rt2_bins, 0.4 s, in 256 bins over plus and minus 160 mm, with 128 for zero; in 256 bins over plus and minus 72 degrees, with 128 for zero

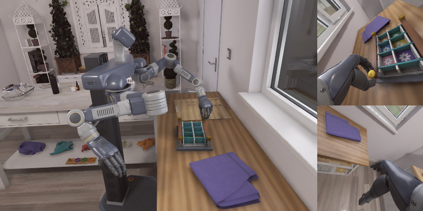R 140 -526 202, 0 0 -100, 96 -27 0, 96, tips 15 -12 123, 21 106 124, 4 106 125, -13 107 122, -28 104 102. L 512 163 95, 3 -4 -100, -47 88 -4, 25, tips 15 -27 124, 23 -67 125, 6 -67 125, -10 -40 66, -21 -39 59. Base. Camera 474 -1163 755, -18 90 -40, 98 18 -5

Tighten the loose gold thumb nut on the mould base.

0 128 128 128 128 128 128 0 128 128 128 128 128 128 128 128 128 128 128 128 128 128 128 128 128 127 128 129 86 237 128 124 127 128 129 128 128 130 127 128 128 128 128 128 128 128 128 128
